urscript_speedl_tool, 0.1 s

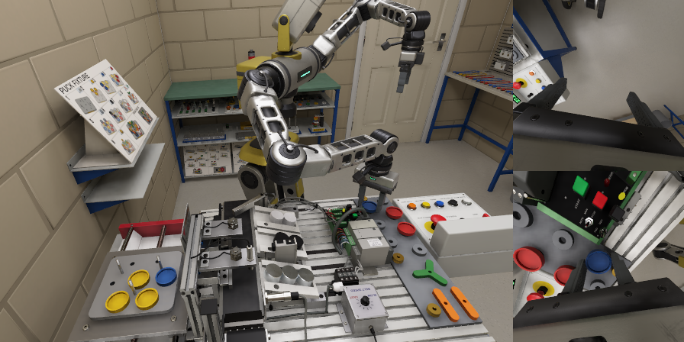R 322 571 703, 0 100 0, -77 0 64, 45. L 526 323 1083, 0 100 0, 53 0 85, 110. Base. Camera 1485, -2 53 85, 100 4 0

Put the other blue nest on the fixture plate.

speedl(in_tool([0.000, 0.000, -0.030, 0.00, 0.00, 0.00]), a=5) # right
rq_move(172) # right
speedl(in_tool([0.000, 0.000, 0.000, 0.00, 0.00, 0.00]), a=5) # left
rq_move(0) # left
set_base([0.000, 0.000, 0.00])
